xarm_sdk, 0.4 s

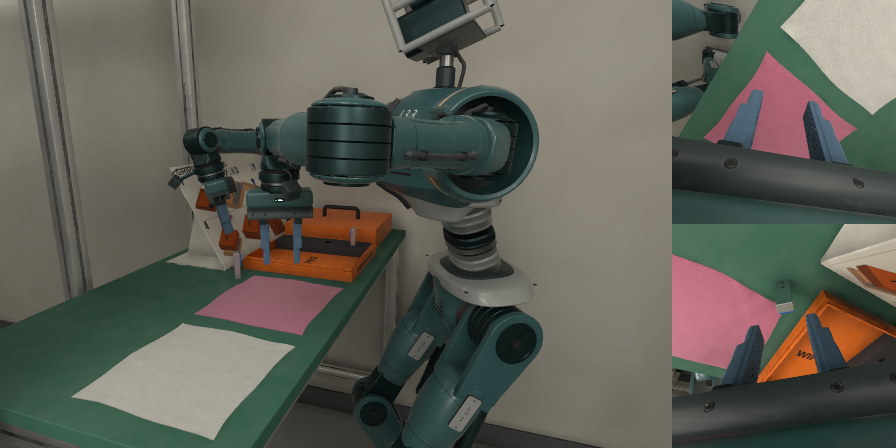R 495 -163 135, -22 -5 -98, 25 -97 -1, 43. L 363 134 150, -1 0 -100, 100 0 -1, 42. Base. Camera 359 868 389, -12 -96 -24, -99 12 0
right.set_servo_cartesian([495.5, -162.7, 135.2, -179.4, 12.7, 14.7])
right.set_gripper_position(333)
left.set_servo_cartesian([363.2, 133.9, 150.2, -179.6, -0.1, 89.7])
left.set_gripper_position(321)
base.move(0.0, 0.0, 0.0)

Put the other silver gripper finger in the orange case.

right.set_servo_cartesian([483.7, -167.4, 68.0, -179.4, 12.8, 13.4])
right.set_gripper_position(341)
left.set_servo_cartesian([363.6, 133.4, 150.4, -179.6, -0.1, 89.7])
base.move(-0.2, 0.1, 0.0)
